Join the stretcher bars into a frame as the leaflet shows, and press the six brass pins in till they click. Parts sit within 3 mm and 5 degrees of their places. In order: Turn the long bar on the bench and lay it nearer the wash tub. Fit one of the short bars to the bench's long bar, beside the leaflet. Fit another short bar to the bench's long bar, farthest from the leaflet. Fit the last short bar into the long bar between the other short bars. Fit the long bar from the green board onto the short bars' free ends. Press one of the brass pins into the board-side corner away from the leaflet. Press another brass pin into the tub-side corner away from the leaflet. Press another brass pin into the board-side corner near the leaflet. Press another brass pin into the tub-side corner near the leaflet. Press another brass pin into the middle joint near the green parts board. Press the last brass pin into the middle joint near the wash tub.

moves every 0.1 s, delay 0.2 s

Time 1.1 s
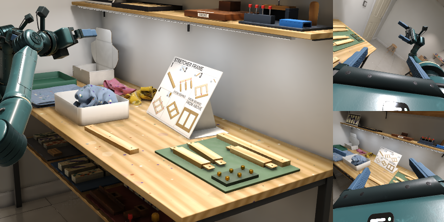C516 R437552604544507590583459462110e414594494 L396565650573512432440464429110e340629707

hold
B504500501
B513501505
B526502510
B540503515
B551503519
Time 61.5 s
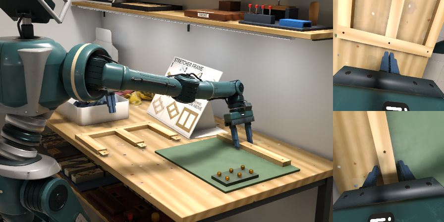C516 R577660676519594472418500443056e518596635 L447646729516595474415500447002e368611724

hold
hold
hold
hold
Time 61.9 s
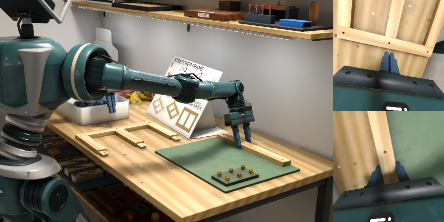C516 R577660676519594472418500443039e518596635 L447646729516595474415500447002e368611724

hold
R500491500
R500481500
R500471500
R500468500
R500472501
R500480500
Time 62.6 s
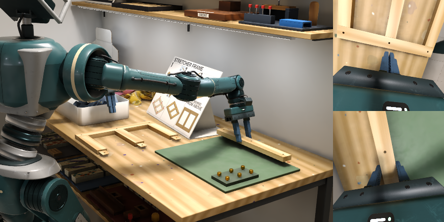C516 R577654676519594472418500443039e520593633 L447646729516595474415500447002e368611724

R500489500
hold
hold
hold
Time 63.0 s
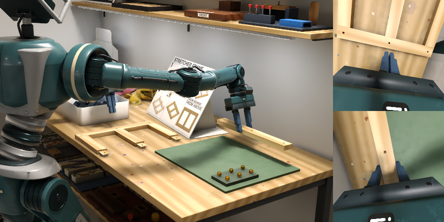C516 R577645676519594472418500443039e521590632 L447646729516595474415500447002e368611724

B500500496
B498502484
B497504467
B495505451
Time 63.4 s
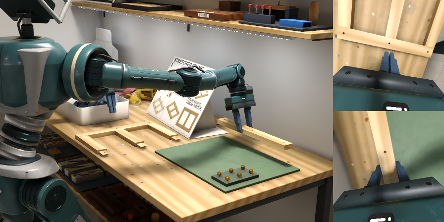C516 R577645674519594472417500444039e520590630 L448646728516595474415500448002e369611724

B494506439
B493507432
B493508429
B493508431
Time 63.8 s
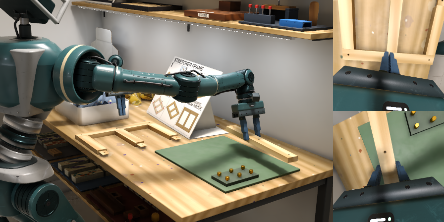C516 R580645641514594469409500459039e517590607 L462646716511595471407500463002e383611725

B494507439
B495505451
B497503466
B499501483
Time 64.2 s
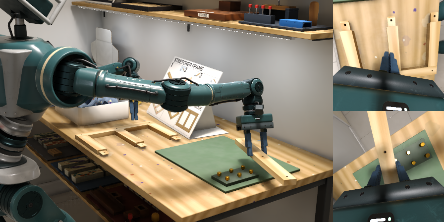C516 R576645605508594467403500476039e508590584 L473646701506595470402500480002e397611723

hold
hold
hold
hold
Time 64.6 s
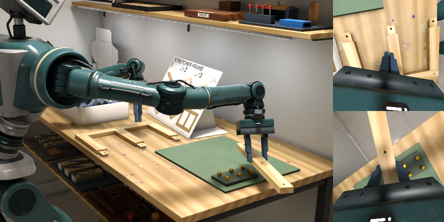C516 R575645600507594467402500479039e506590580 L475646698505595470401500483002e400611723

hold
R496500503500498500500 L492501508500497500500
R491500506500494500500 L484501518500494500500
R483500511500490500500 L475501529500490500500
R476500516500486500500 L470502534500488500500
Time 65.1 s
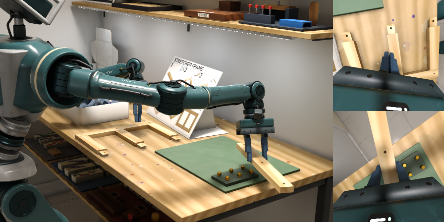C516 R574645601508594467403500477039e506590578 L473646700506595470402500480002e396612726

R471501519500484500500 L466503537500487500500
R469501520500482500500 L466502537500487500500
R469501521500482501500 L466503537500486500500e460507514
R469501521500482501500 L467505536499486500500
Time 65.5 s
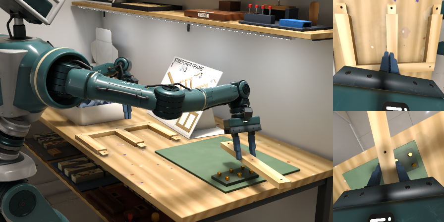C516 R564645607515594469410501457039e504591568 L461647714511595472407500464002e380615734

R469502522500481500500 L472508531499489500500
R468502522500481500500 L480511523500493500500
R468502522500482500500 L489516512
R469502521499482501500 L495520505
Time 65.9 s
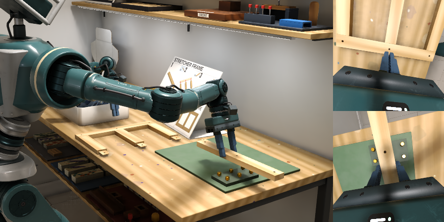C516 R552646615522594474422501437039e503591564 L449648727516595473414500449002e368617737

R469501522499481501500 L499514501
R468501522500481500500
R468501522500482500500 L500500500
R468502522500482500500
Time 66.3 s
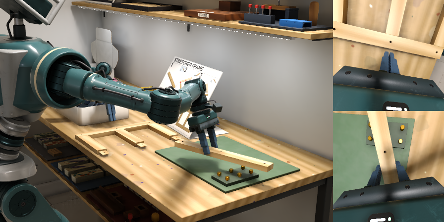C516 R539647624528594480442500419039e502591563 L446655730517595474415500447002e364619737

R468502523500482501500
R467502522500481500500
R467501522500481500500e503500510
R467501522500482500500
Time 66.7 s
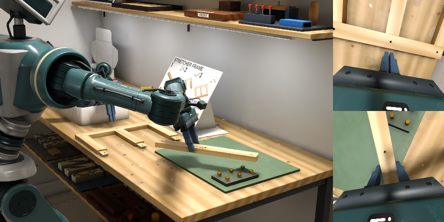C516 R526647633532594488465500406039e502593564 L446655730517595474415500447002e364619737

R468501523500482500500
R467502522500482501500
R467502522500482501500
R467501522500481500500
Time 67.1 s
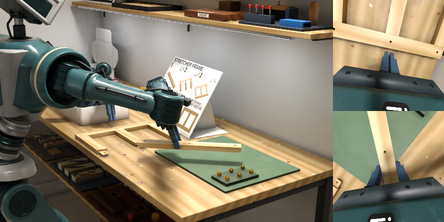C516 R512648642535594497492500400039e504594569 L446655730517595474415500447002e364619737

R467501523500481500500
R467502522500482500500
R467502522500482500500
R467502522501481500500
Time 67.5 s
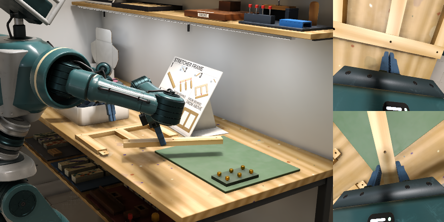C516 R496649652533594507522500402039e505598579 L446655730517595474415500447002e364619737

R470503520500481500500e501503520
R474506517500483500500
R479510514500488500500
R482516511500493500500
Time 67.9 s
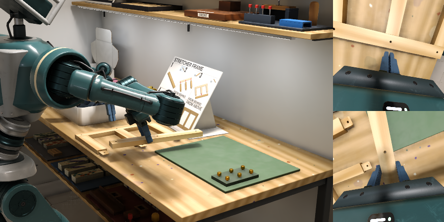C516 R483650661531594516547499412039e505600588 L446655730517595474415500447002e364619737

R490521506
R496523502
R500515500
hold
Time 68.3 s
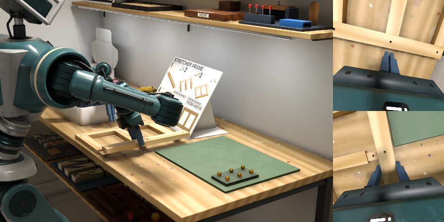C516 R477657664529594518555499416039e503605592 L446655730517595474415500447002e364619737

hold
hold
hold
R500503501501499500500 L501510498500499501500
R499507503 L502520497
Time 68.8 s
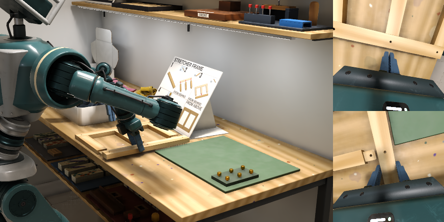C516 R477660664529594518555500416039e503605591 L446655730517595474415500447002e364619737

R499508503500499500500 L502523496
R498505503 L502518497
L501510498
R499501501
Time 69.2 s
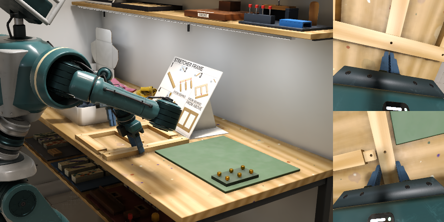C516 R477662665529594519556500417039e502606592 L447661729516595474416499446002e364621736

R500501500
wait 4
R499501502
R498501504500501500500
R497501505
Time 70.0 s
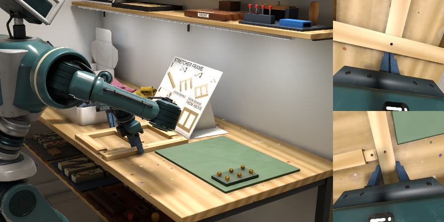C516 R476662666529594519556500417039e502607593 L447664729516595474416499446002e364621735

R497501505
R496501505
R496501505
R497501505
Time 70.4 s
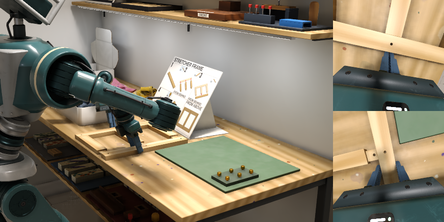C516 R476662667529594519555500417039e502607594 L447664729516595474416500446002e364621735

R497501505
R497501505
R497501505
R497501506
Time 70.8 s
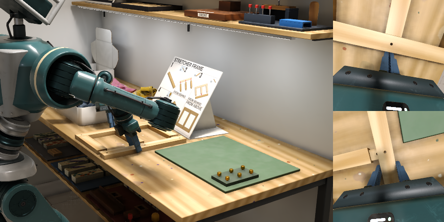C516 R474662669529594519555500417039e501608597 L447664729516595474416500446002e364621735

R496501506
R496501505
R497501505
R497501505 L502500498
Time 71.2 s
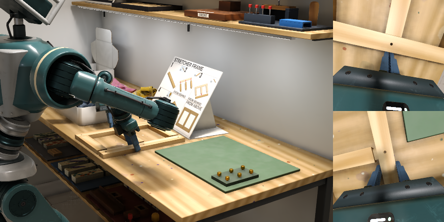C516 R473662671529594519555500417039e501608599 L447664729516595474416500446002e364621735

R497501505 L503500496
R497501505 L503501495
R497501505 L503500495
R497502506 L504500494
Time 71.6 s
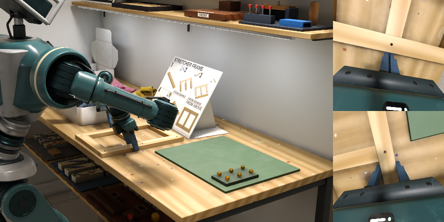C516 R472662673529594519555500417039e500609602 L447664728516595474416499446002e365622735

hold
R497501505501499501500
hold
R497502505501499501516 L503500494
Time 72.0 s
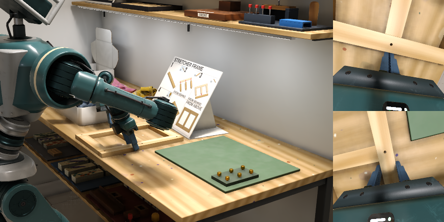C516 R472662673530594518555499416039e500609603 L447664728515596476416499446002e365621735

R498502504 L502499496
R500501501 L500500500
R501500498 L498500503
R501497499 L497498504
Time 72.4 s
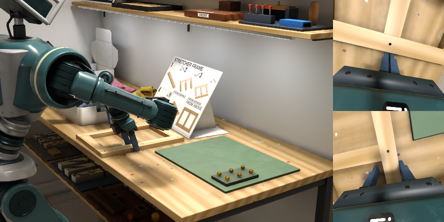C516 R471663674529594519555500417055e500609603 L448664728516595475416500446002e365622735

R500485500e504490501 L498486503
R502471499 L496474501500500500508
R509465491500502500500 L482470500499498499500e484495506
R519468481500503500495 L466475499498497498512
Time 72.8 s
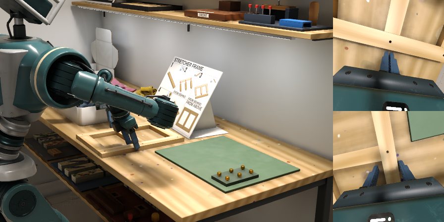C516 R472657674529594519555500417055e501606603 L446658729516595474416500446007e364619736

R531479471500505499500 L454484500497496498500
R539491464501507499496 L449490500497495499510
R542499460500508499500 L447493500497495499500
R543499460500508498497 L447493499497495498510
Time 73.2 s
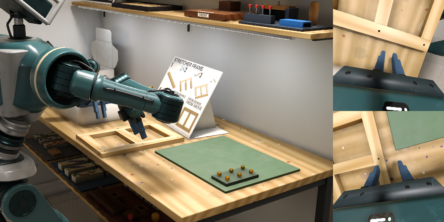C516 R481648665530594518551500414047e504601594 L432651729520594472418500442023e352619738

R542499460500507498500 L446493500497495498500
R542499460501507498497 L446493500497495498509
R543499460501507499500e488481452 L448493500497495498500
R543498460500508499497e487479456 L452494499497496499503
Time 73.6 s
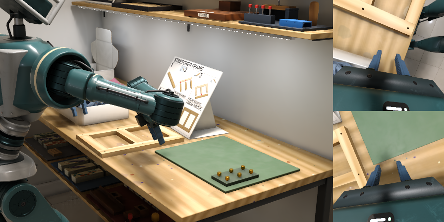C516 R498647648534593515541500409041e504596571 L410648729525592471423500436042e326612737

R543498460500508498500 L464495500498497499500
R542499460500507498496 L477496500499498499500
R542499459501507499500 L489498500499499500500
R542498459501508499497 L496500500
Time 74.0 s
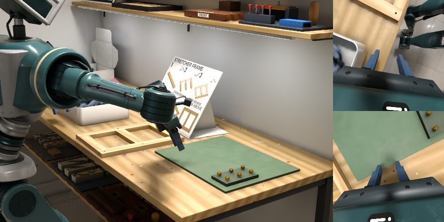C516 R519647630538592512530500405034e496587549 L392645728529591470427500431049e303584732

R542498460500508498500
R542499461500507498497
R540501462501507498500
R535503465501507498500
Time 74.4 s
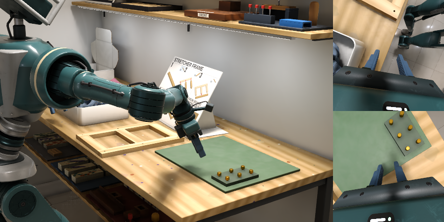C516 R534646616540591509521500402028e491583541 L391645728529591469427500431049e302582732

R524510476500505499500
R513516487
R505513495
hold
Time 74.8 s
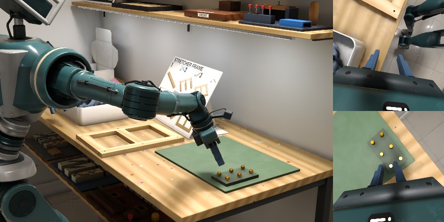C516 R547650603542591506513501401028e488581537 L391645728529591469427499431049e303582732

hold
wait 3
R500500501
hold
hold
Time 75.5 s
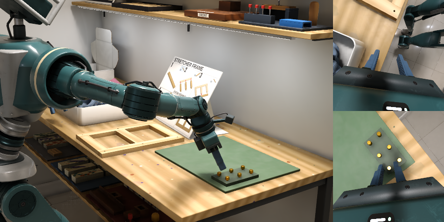C516 R547652603542591506513501401028e488581537 L391645728529591469427499431049e303582732

hold
R499507501
R498513501499501500500
R498515500
R499512499
